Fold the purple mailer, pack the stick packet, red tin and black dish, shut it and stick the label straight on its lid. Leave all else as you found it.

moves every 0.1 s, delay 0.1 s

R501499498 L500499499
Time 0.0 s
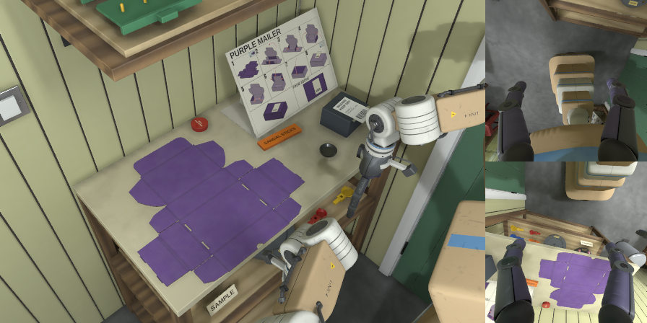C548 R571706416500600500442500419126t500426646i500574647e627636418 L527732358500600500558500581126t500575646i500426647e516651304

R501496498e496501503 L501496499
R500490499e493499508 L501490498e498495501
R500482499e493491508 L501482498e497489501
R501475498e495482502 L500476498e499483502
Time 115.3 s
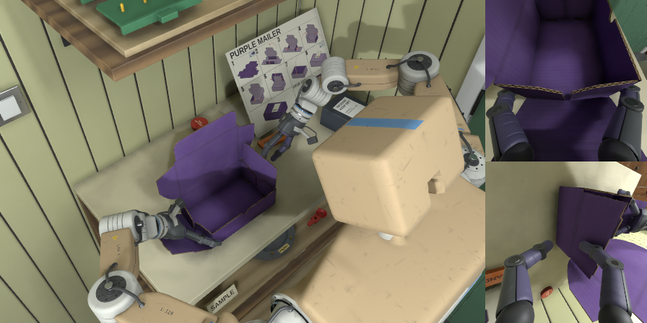C548 R518736471449580470444442440041t500471646i500529647e607665474 L469756428558563552566500425126t500585639i500416640e445693339

R486500486499500501500i500501500 L502500499t500485506i500523508
R485500484i500500499
R488504485i500501500 L502501499t500487506i500521507
R491508486499500501500
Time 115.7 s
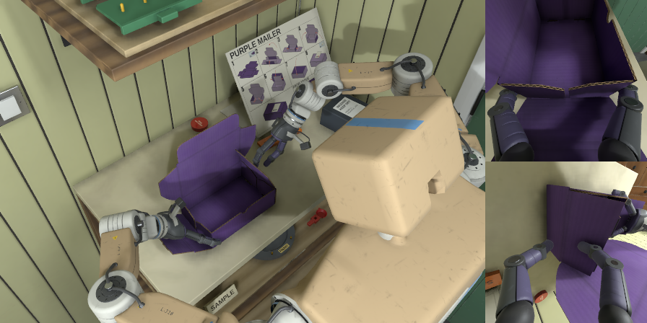C548 R512737466448580469445441441038t500471646i500526646e603666474 L469756428558563552567500425126t500582640i500420641e445693339

R494511488500500500500 L502502500
R494512489501500499500i500505502
R494511491504501495500
R495509493507502491500i500505502 L502502499
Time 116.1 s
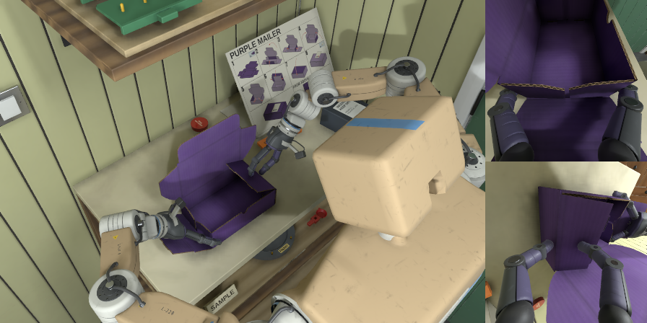C548 R509741461448580470444442441039t500471646i500527646e600669474 L469756428558563552566500425126t500583640i500420641e445692340

R495507494509502490500
R496506496510502490500
R497506496510502490500
R497505497509502490500
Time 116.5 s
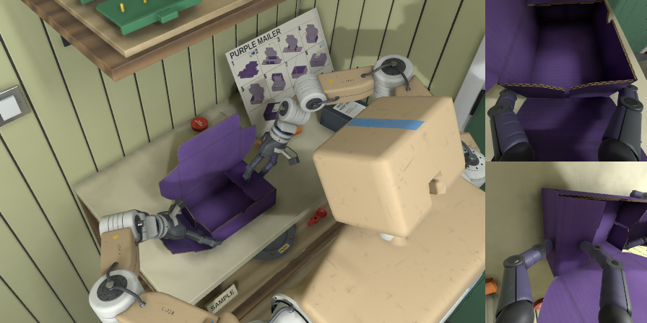C548 R507745460459590482436458436044t500470646i500531647e590666471 L469756428558563552566500425126t500583640i500420641e445692340

R498505497508502490500i500499500
R499505497506501492500t500502500
R499504498504501495500i500498499
Rt500503500i500498500
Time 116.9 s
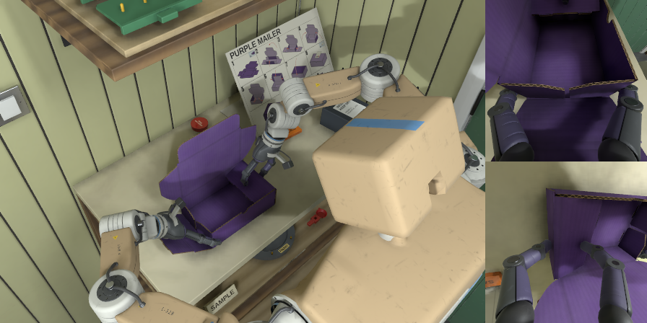C548 R507746460470595491430472434045t500469646i500531647e581662467 L469756428558563552566500425126t500583640i500420641e445692340

R501501499501500499500i500497500
R501501499t500504500
Ri500496500
R501504500501500499500
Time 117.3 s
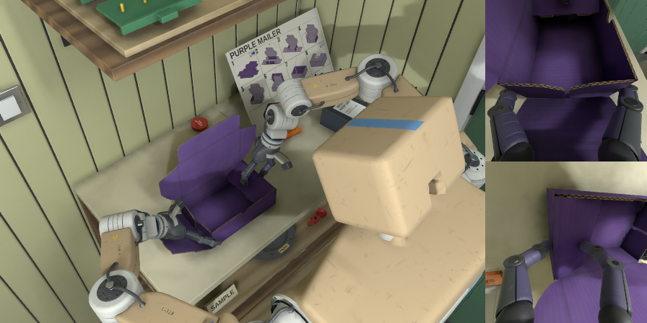C548 R507746460471595493430474434044t500470646i500531647e579662466 L469756428558563552566500425126t500583640i500420641e445693340

R502507500502501497500t500504499i500496499
R502510501504501495500t500505499e486501493
R503511502505501495500i500496499e484500491
R503511502505501495500
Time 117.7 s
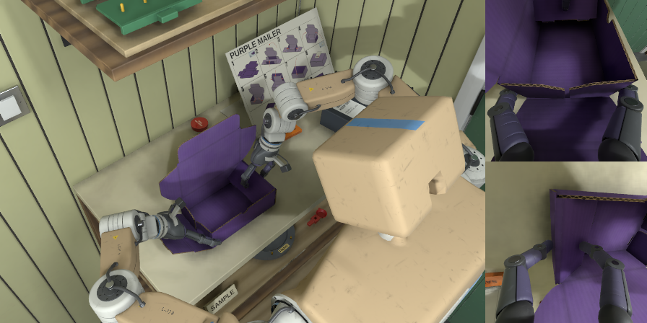C548 R507749460475597496428479433040t500472646i500529646e577662465 L469756428558563552566500425126t500583640i500420641e445692340

R504510502505501494500i500497500
R504510502505501494500t500501500
R504509502505501494500t500498500
R504507502505501495500i500498501
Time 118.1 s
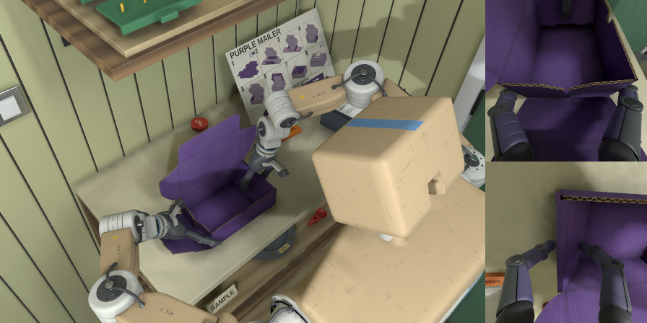C548 R508754461483598503426489433036t500474646i500527646e571663462 L469756428558563552566501425126t500583640i500420641e445692340

R504505502505501495500t500497501
R503504501504501496500t500498500
R503502501503501497500t500499500i500499500
hold
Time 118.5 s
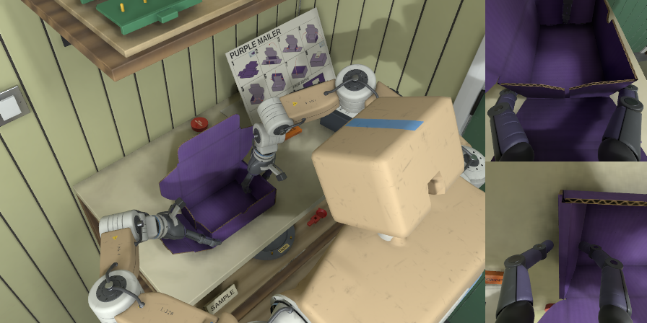C548 R509756462489599509425498434040t500471646i500527647e566663458 L469756428558563552566501425126t500583640i500420641e445692340

R502500501501500499500
R502499501
R502498500
hold
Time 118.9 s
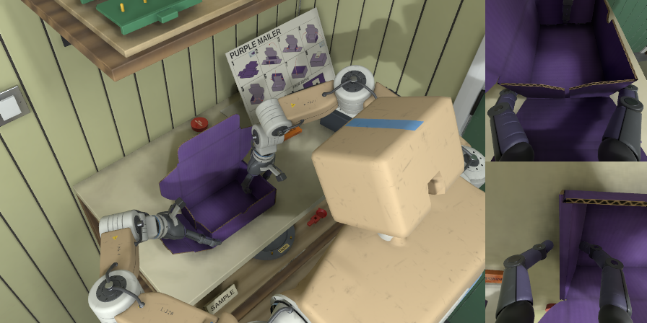C548 R509756462490599510425499434041t500471646i500528647e565663458 L469756428558563552566501425126t500583640i500420641e445692340

R502498500
R502499500 Lt500485506i500519507
R502502500
R502504500i500498499
R501504500
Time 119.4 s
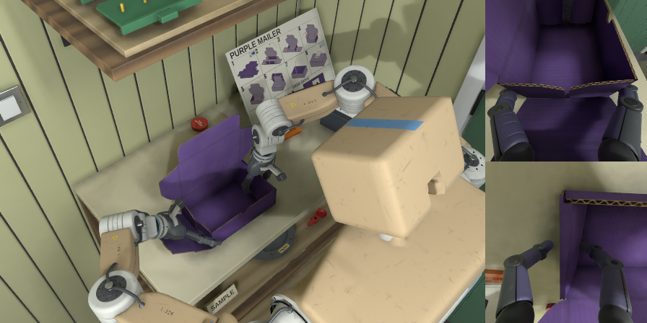C548 R509756462490599510425499434041t500471646i500529647e565663458 L469756428558563552566500425126t500583640i500420641e445693339

R501503500
hold
hold
hold
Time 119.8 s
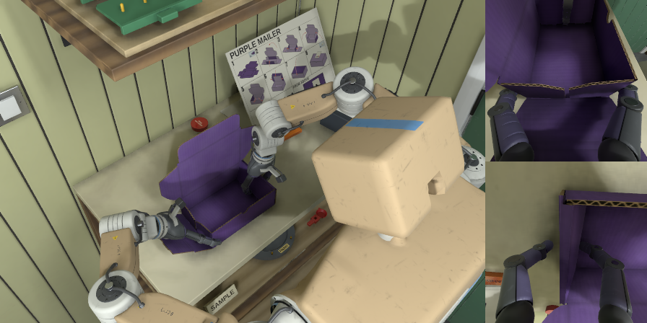C548 R509758462490599510425499434041t500471646i500529647e565664458 L469756428558563552566500425126t500583640i500420641e445693339

hold
hold
hold
hold
hold
hold
hold
Ri500499501
hold
hold
hold
hold
hold
hold
Ri500498499
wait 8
Ri500497499
hold
Ri500497500
hold
hold
R502497500
R502496500
R501495500
R501495501
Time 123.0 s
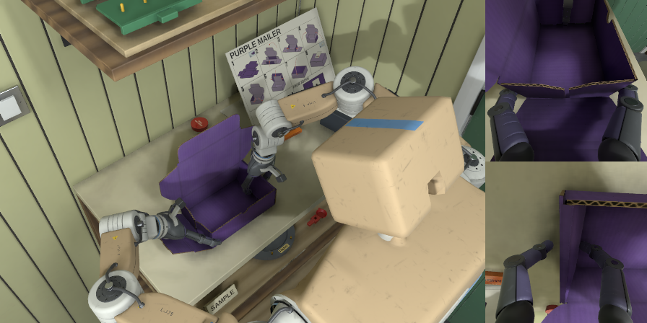C548 R509757462490599510425499434041t500471646i500529647e565664458 L469756428558563552566500425126t500583640i500420641e445693339

hold
R502497500i500497499
hold
hold
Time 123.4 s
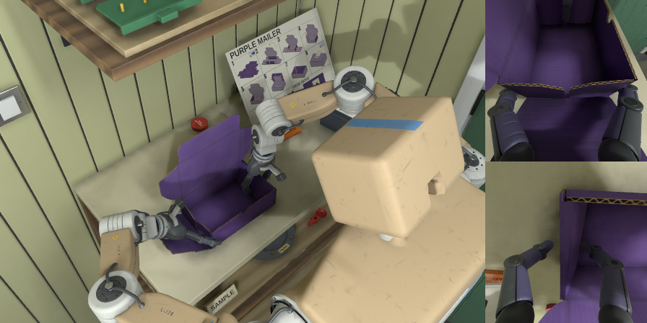C548 R509756462490599510425499434041t500471646i500529647e565663458 L469756428558563552566500425126t500583640i500420641e445693339

hold
R502498500
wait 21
Ri500497499
hold
hold
hold
hold
Rt500509500i500499500
Rt500506499i500491498
Rt500515495i500474492
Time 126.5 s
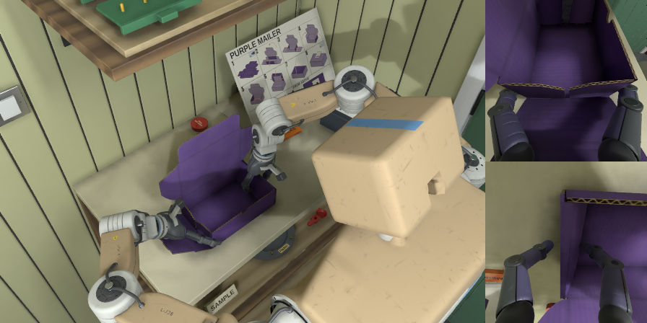C548 R509756462490599510425499434038t500473646i500528646e565663458 L469756428558563552566500425126t500583640i500420641e445693339

Rt500524488i500459480
Rt500526486i500458475
Rt500517491i500476486
Rt500517493i500478490
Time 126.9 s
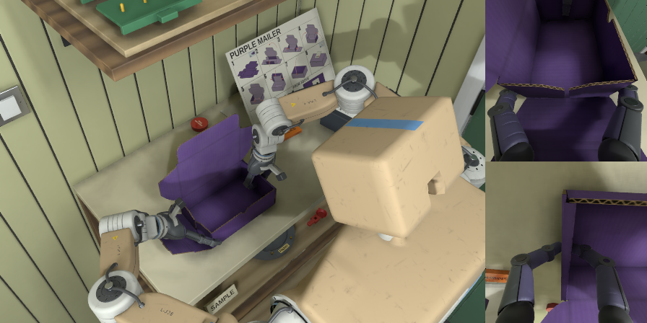C548 R509756462490599510425500434003t500488641i500508640e565663458 L469756428558563552566500425126t500583640i500420641e445693339

hold
Rt500517493
R500499499t500515494i500480491
Rt500512496i500485494
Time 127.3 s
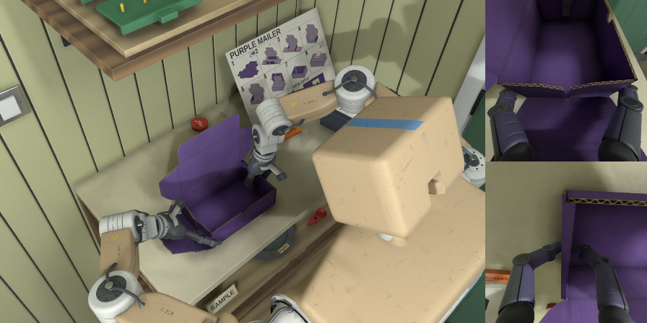C548 R509756463490599510425500434003t500488642i500508642e565663458 L469756428558563552566500425126t500583640i500420641e445693339

Rt500508497i500491497
Rt500504498i500497499
Rt500502500i500501501
Rt500500501i500504501
Rt500505498i500498499
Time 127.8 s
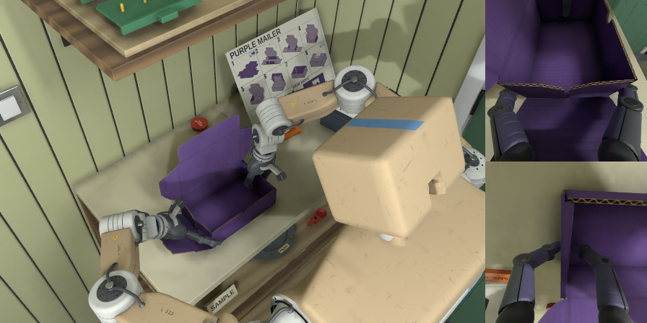C548 R509756462490599510425500434006t500487644i500510644e565663458 L469756428558563552566500425126t500583640i500420641e445693339

R501500500t500513494i500486493
Rt500519490i500475487
R501499499i500478489
Rt500519491i500477488
hold
R501500499
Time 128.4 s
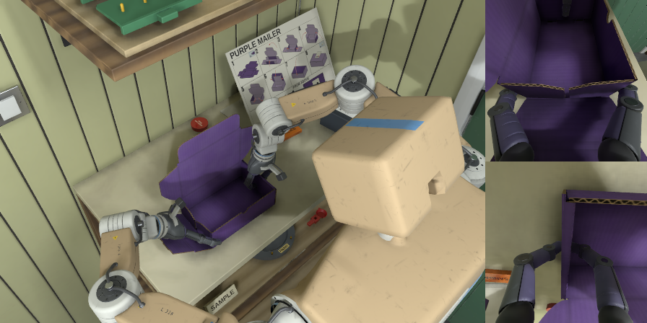C548 R509756463490599510425500434003t500489644i500508643e565663458 L469756428558563552566500425126t500583640i500420641e445693339

R501501499
R501503499
R501505499
R501506499
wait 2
R500503498t500511495i500486494
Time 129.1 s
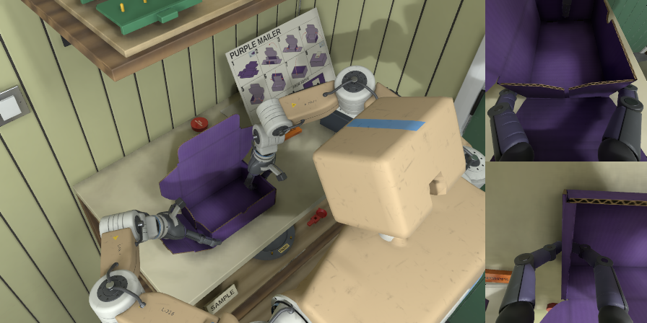C548 R509756463490599511425499434003t500489643i500508643e565664458 L469756428558563552566500425126t500582640i500419641e445693340

R500502498t500502499i500497499
R499501497t500498500i500501500
R499501497t500497500i500504500
R499501497
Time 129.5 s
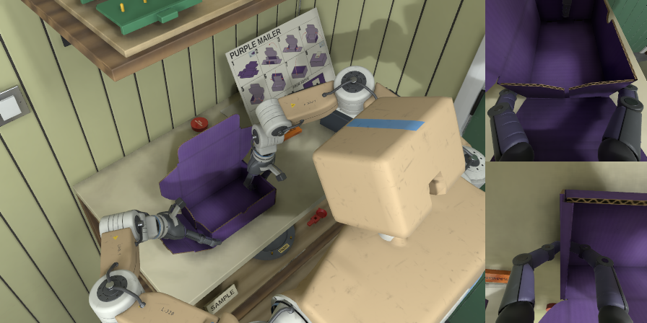C548 R509756462490599510425500434007t500485644i500509643e565664457 L469756428558563552566500425126t500582640i500420641e445693340

R499500497
hold
Rt500503499
Rt500504499i500499500
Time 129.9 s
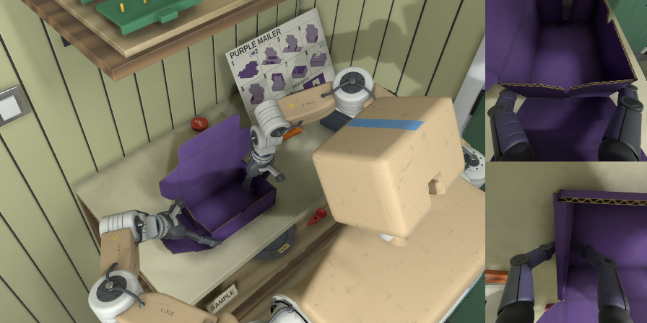C548 R508756462490599510425500434014t500482644i500513643e564664457 L469756428558563552566500425126t500582640i500420641e445693339

Rt500505499
hold
Rt500505498i500498500
Rt500506498
R500500498
Rt500506498
Rt500503500i500498501
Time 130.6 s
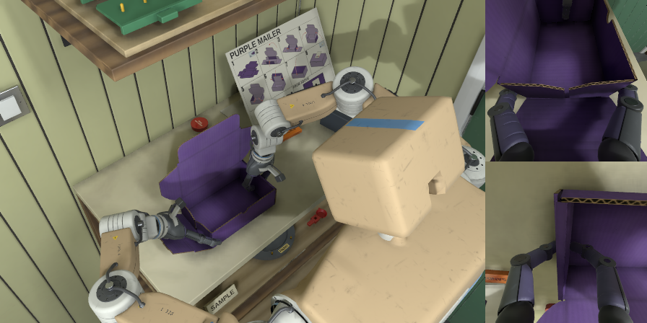C548 R508756462490599510425500434013t500483644i500512644e564664457 L469756428558563552566500425126t500582640i500420641e445693339

R500499499t500509497i500488496
R501498499t500517493i500477489
R501498500t500519492i500478488
R501498499t500520492i500482491
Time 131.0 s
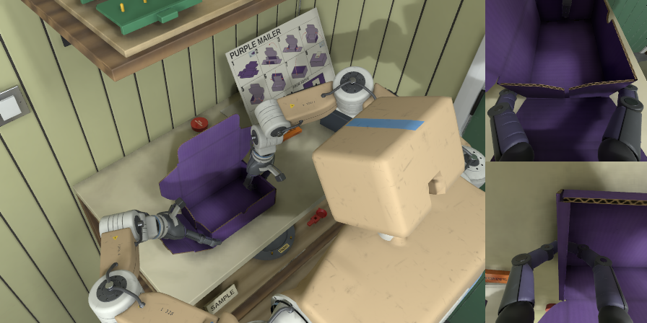C548 R509756462491599510425500434004t500485644i500506642e564664457 L469756428558563552566500425126t500582640i500420641e445693339

R501498499
R501498500
R502498500i500480489
hold
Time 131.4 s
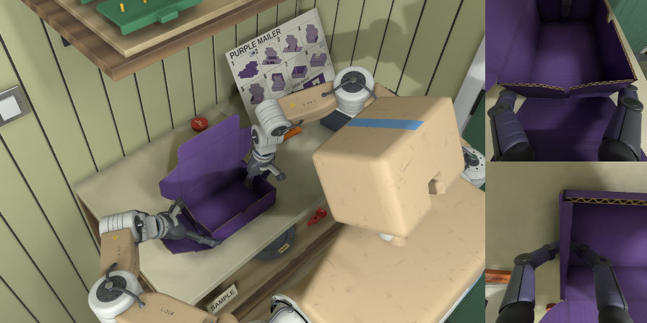C548 R509756463490599510425500434003t500487644i500507643e565664457 L469756428558563552567500425126t500582640i500419641e445693339

hold
R502499500
hold
hold
R502498500
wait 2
R503499501
R504499502
hold
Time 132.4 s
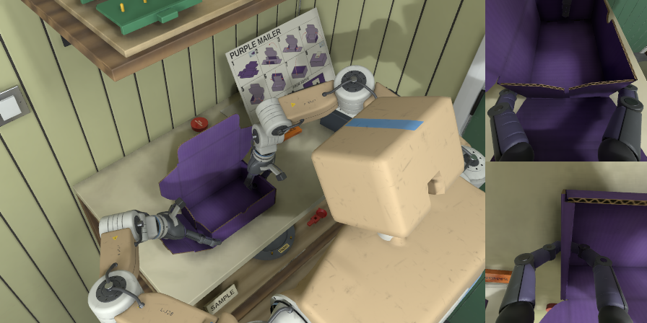C548 R509756463490599510425499434003t500488644i500508643e565664458 L469756428558563552566500425126t500582640i500419641e445693339

hold
R502498500
Rt500515492i500478488 Lt500489505i500516506
R502499500501500501500 Lt500496502i500506503
R503499500501500502500t500514492i500479489 Lt500501499i500499499
R503499500502500503500 Lt500503498i500497498
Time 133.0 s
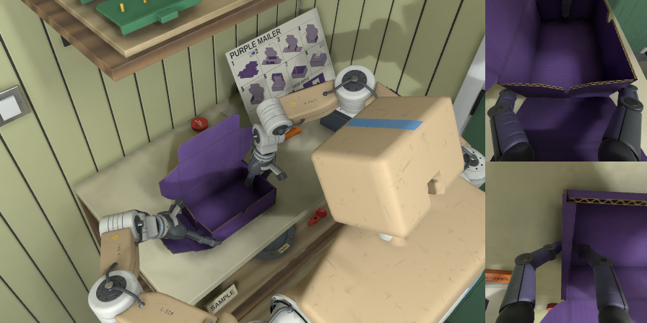C548 R509756463490599511425499434003t500488644i500508644e566664458 L469756428558563552566500425126t500583640i500419641e445693340

R502499500503500504500 Lt500504497i500496497
R502500499504499505500 L501498498t500510492i500489494
R502500498504499506500t500514493i500480490 L499498497t500511491i500487492
R502500498504499506500 L497498496t500508494i500488493
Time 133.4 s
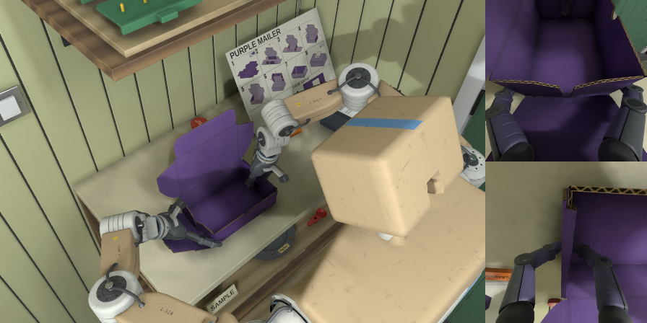C548 R510756463484598515425498434003t500488644i500508643e569664460 L469756428558563552567500425126t500589635i500412637e445693339

R502500498504500506500 L496497494t500502499i500496498
R502501498504500506500e504501503 L494496493i500499500
R502501498504500506500 L493495492500501500500i500502501
R502501498504499505500 L492492490500501501500
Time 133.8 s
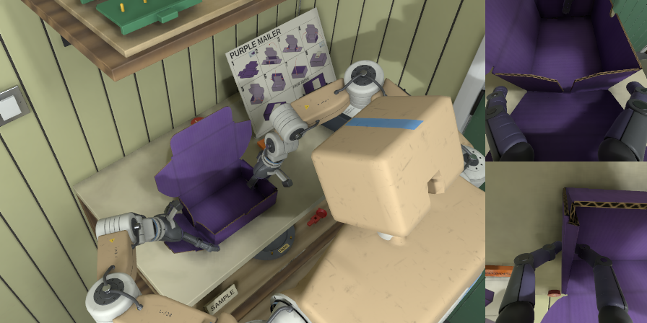C548 R510756463476595520426495433003t500488644i500508643e572663463 L467756426558563552567501425126t500596630i500403632e444692338

R502501499503499505500 L492487488500500502500t500500501
R502501498502500504500 L493481486500500502500
R502501498502500503500 L495478485501500503500
L497484489
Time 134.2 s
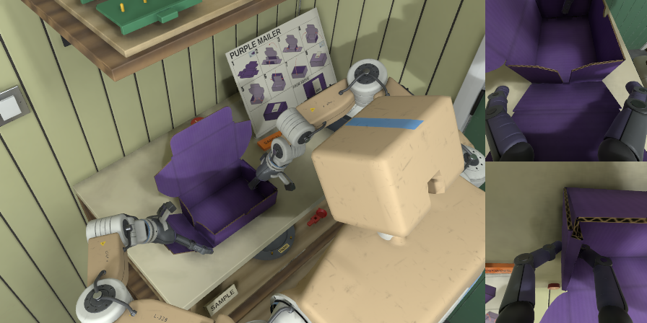C548 R510756463469592524427493432003t500488644i500508643e574664464 L463751421556564552566502425126t500596631i500405633e441689333

hold
hold
hold
hold
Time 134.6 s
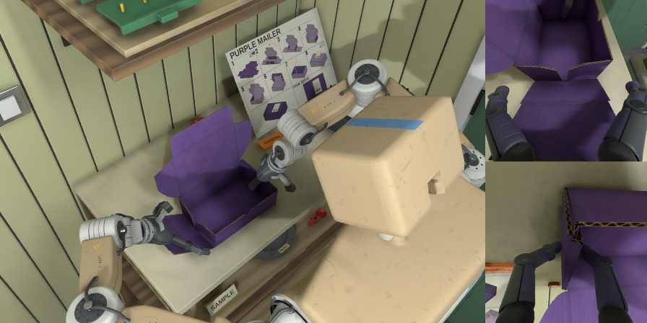C548 R510756463468591525427493432003t500488644i500508643e575664464 L461748419555565552566504425126t500596631i500405633e439688329

hold
L502499500
L503499500
hold
L502498500
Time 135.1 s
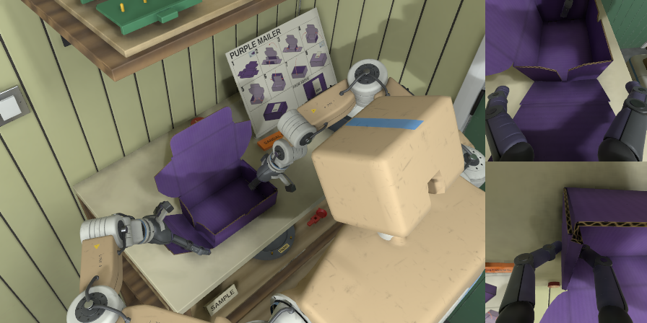C548 R510756463468591525427493432003t500488644i500508643e575664464 L462748419555565552566504425126t500596631i500405633e440688329

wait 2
L503491492500500502500t500487510i500511508
L506482484500500504500t500486510i500512508
L506477481500500505500t500486510
L506477483500500507500t500487507i500514508
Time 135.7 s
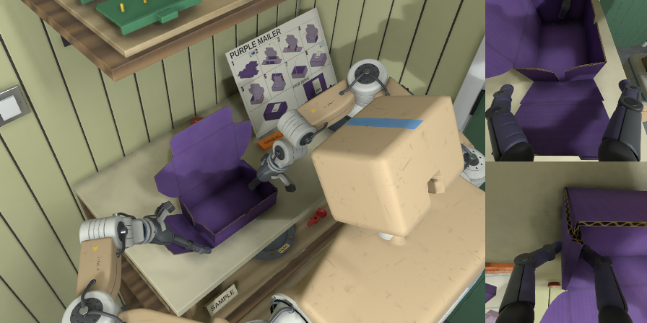C548 R510756463468591525427493432003t500488644i500508643e575664464 L463744416553566552566506425126t500586639i500412638e438687325

L506480491500502511500t500489505i500512507
L506484499500505515500t500491502i500511505e499479506
L507486505500509521500t500495500i500511502
L508487506501511527500t500497500i500513501
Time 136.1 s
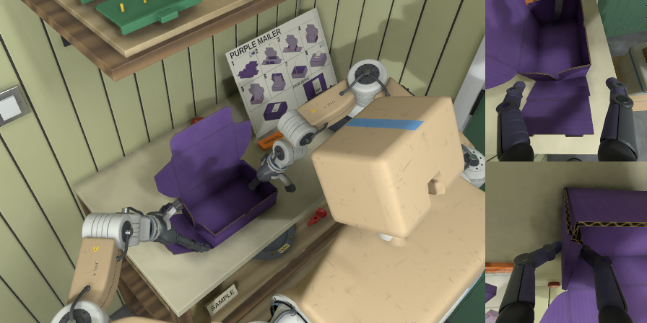C548 R510756463468591525427493432003t500488644i500508643e575664464 L465737412544574551562516423126t500572646i500426646e436680321

L510488507501512529500t500497500i500512500
L510488506501512529500t500491500i500511500
L509487505501511529500t500490500i500510500
L508487504500509529500t500491500i500511500
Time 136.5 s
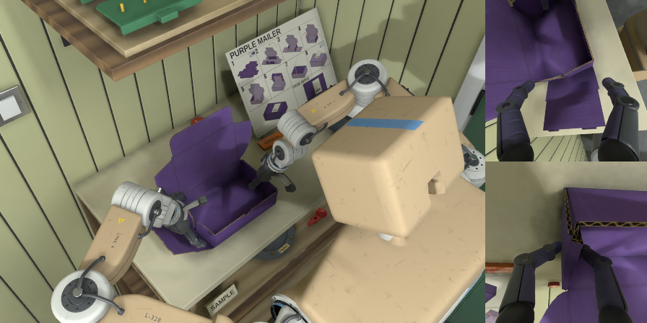C548 R510756463468591525427493432003t500488644i500508643e575664464 L467732415520586547537538415107t500565646i500442647e438670330

L508487505500508529500t500493500i500511500e519468532
L509487505500509529500t500493500i500511500e525459532
L509489505501511524500t500493500i500511500e524464525
L509491506502513519500t500492500i500511500e517479517
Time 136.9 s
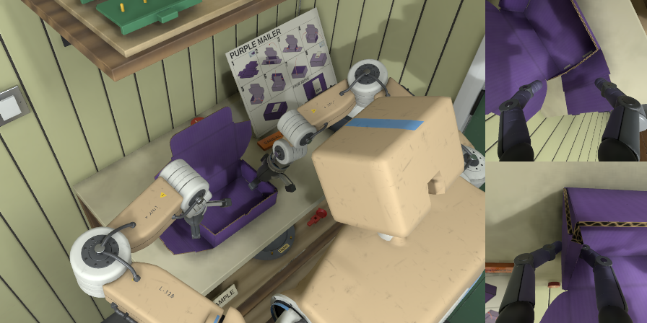C548 R510756463468591525427493432003t500488644i500508643e575664464 L469728417489588547507548413083t500554646i500455647e446657342

L511494510504518513500t500492500i500512500e506495507
L515496515504523507500t500491500i500512500e496508498
L518497521503528502500t500492500i500513500e490518494
L521497525503531498500t500490500i500512500e489521493
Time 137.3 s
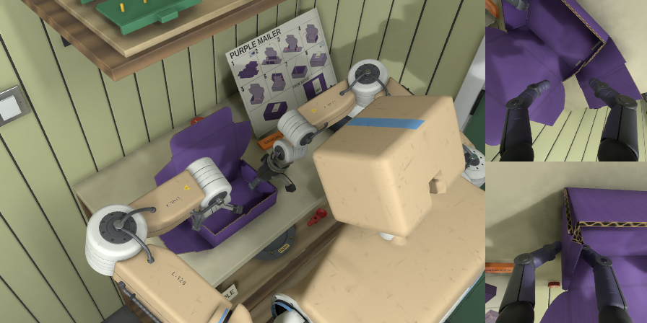C548 R510756463468591525427493432003t500488644i500508643e575664464 L474725422485582555475550417059t500544646i500468647e450652346

L521498527504529496500t500488500i500506500
L521498527505525496500t500488500i500505500
L519498526506519496500t500487500
L517499524506514495500t500497499i500506498
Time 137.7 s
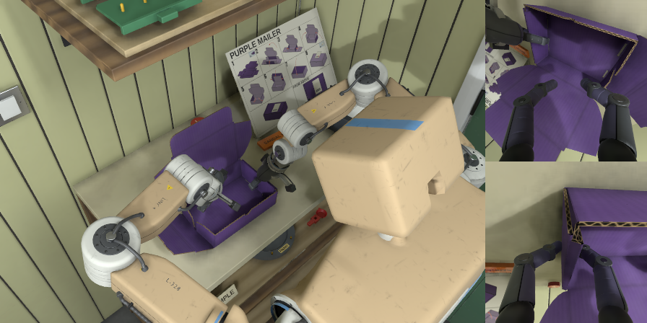C548 R510756463468591525427493432003t500488644i500508643e575664464 L483725433511580559446555436034t500530647i500479647e447659346

L516501523505511495500t500492497i500514495
L515502523505509496500t500496500i500499500
L515503523505508496500
L514504523505508496500i500493502
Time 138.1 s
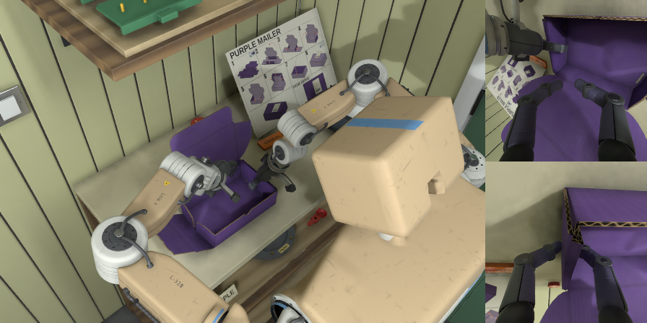C548 R510756463468591525427493432003t500488644i500508643e575664464 L489725444526574562439562450016t500520645i500488644e449665351

L513505522504507497500
L512505522504506497500
L512505521503504497500
L511505520503504498500
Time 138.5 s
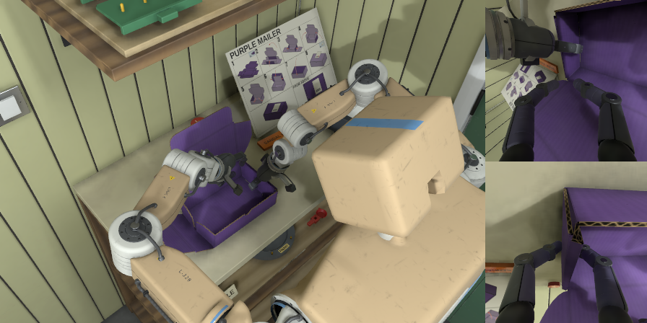C548 R510756463468591525427493432003t500488644i500508643e575664464 L495728454536569562438568460022t500520646i500481646e454670357

L512506521502504498500
L511506522502503499500
L511506521502503499500
L510506519502503499500
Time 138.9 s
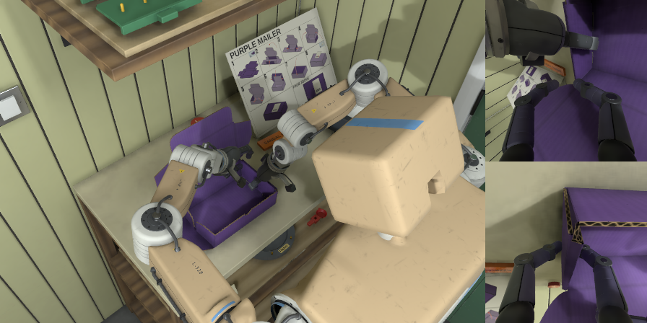C548 R510756463468591525427493432003t500488644i500508643e575664464 L500731463542567562438571466022t500520646i500481646e462674365

L508505516502502499500
L506504512501501499500
L504502506
L502499501
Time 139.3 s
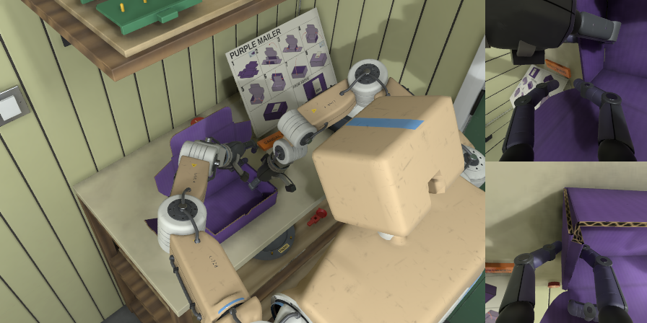C548 R510756463468591525427493432003t500488644i500508643e575664464 L503733471545565561438572470022t500520646i500481646e472677371

hold
hold
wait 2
L500499497
L499499497
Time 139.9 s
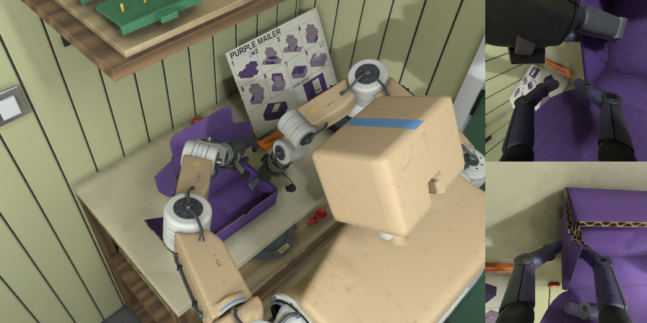C548 R510756463468591525427493432003t500488644i500508644e575664464 L503734472545565561438572469022t500520646i500481646e474677372

hold
hold
hold
Rt500511495i500484493 L503504497
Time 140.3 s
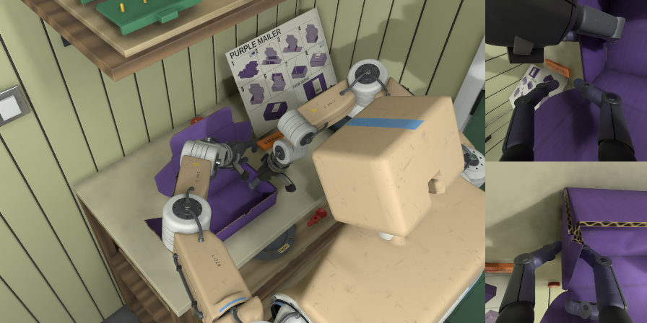C548 R510756463468591525427493432003t500488644i500508644e575664464 L503734472545565561438572469022t500520646i500481646e473677372

Rt500509496i500487494 L504510496
Rt500508497i500489496 L503511496
Rt500507497i500491496 L501510496
Rt500506498i500492497 L499509496
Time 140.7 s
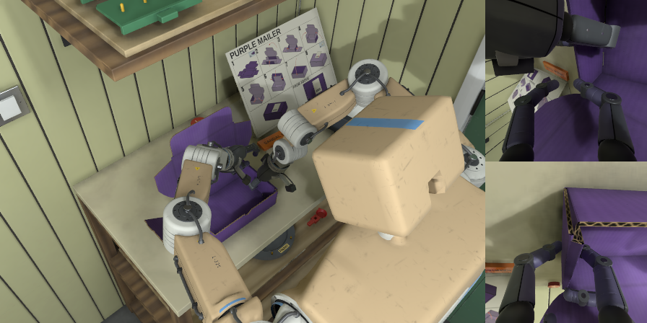C548 R510756463468591525427493432004t500488644i500508644e575664464 L504738471545565561438572470021t500518646i500481646e473679372

L499509496
Rt500505498i500493497 L499510495t500506502
L500511495t500510503
L500511495t500514504
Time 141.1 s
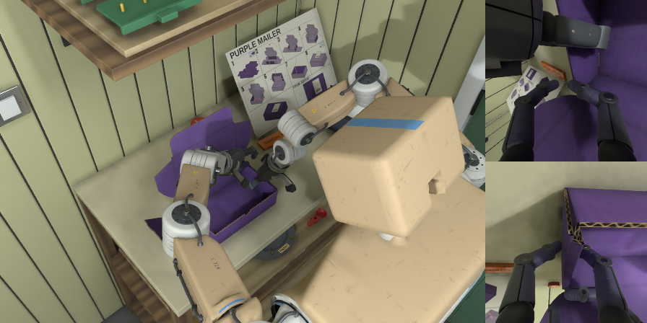C548 R510756463468591525427493432005t500487644i500509644e575664464 L503740471545564562438573470012t500509642i500481646e473681371

Rt500506498i500492497 L500510494t500518506
Lt500521508
L501508495t500525509
Rt500505498 Lt500528509
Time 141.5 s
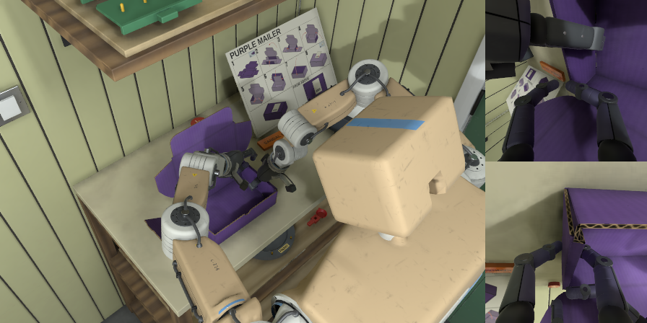C548 R510756463468591525427493432005t500488644i500509644e575664464 L502741470545564562438573471010t500507640i500481646e472682371

Lt500530509
Lt500533509
Lt500535509
Lt500537508
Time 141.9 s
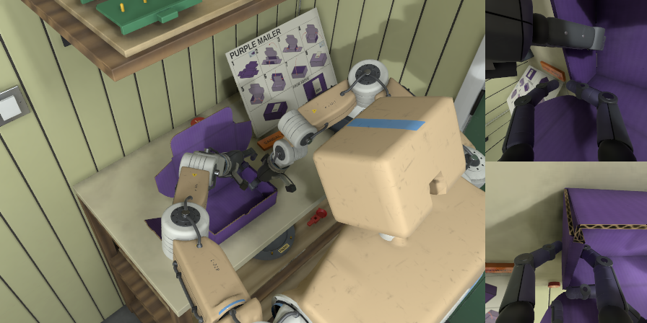C548 R510756463468591525427493432005t500488644i500509644e575664464 L502741470545564562438573471011t500508641i500481646e472682371

Rt500503499i500494498 Lt500539508
R500501499t500501500i500498500 L501510496t500541507
Rt500499500i500501500 Lt500541507
R499501498 Lt500542507
